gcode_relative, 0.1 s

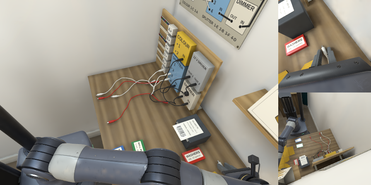R 682 -193 17, 13 63 -77, 98 -20 0, 21. Base. Camera 267 -258 719, 24 61 -76, 94 -33 2

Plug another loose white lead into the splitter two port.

G91 G1 X0.0 Y0.0 Z0.0 A0.2 B-0.1 C0.0 S21.2
